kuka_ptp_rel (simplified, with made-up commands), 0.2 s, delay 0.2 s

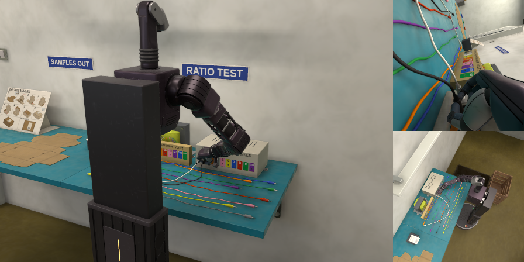R joints 42 18 -71 59 113 -24 -112, 540 40 40, 53 25 -81, -10 97 23, 1, tips 17 29 90, 15 48 92, 6 38 53, -9 36 47, -17 35 42. Torso joints 791. Base. Camera -936 -717 724, 84 46 -30, 48 -88 0

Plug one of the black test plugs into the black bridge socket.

PTP_REL {A1 0.01, A2 0.01, A3 -0.03, A4 0.04, A5 -0.02, A6 0.03, A7 0.05}
GRIP(12.6)
SET_thumb({thumb_x -1.9, thumb_y -3.2, thumb_z 0.1})
SET_index({index_x -0.9, index_y 5.5, index_z -1.2})
SET_middle({middle_x 0.0, middle_y -1.5, middle_z 5.1})
SET_ring({ring_x 0.4, ring_y -0.7, ring_z 3.1})
SET_little({little_x -0.5, little_y -1.1, little_z 3.0})
